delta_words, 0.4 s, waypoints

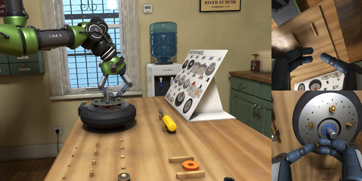R -83 175 819, 0 100 0, -98 0 -19, 9, tips 0 -14 129, 12 13 131, -12 12 131. L -138 116 1153, 0 100 0, 42 0 91, 16, tips 0 17 129, 12 -16 131, -12 -16 131. Base. Camera 284, -1 18 98, 100 4 0

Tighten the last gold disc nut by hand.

R down 2 tipaway 0 close 9t500505500i500492500m500493500 L right 0 tipaway 0 close 1t500500501i500500500m500500500 B500500500
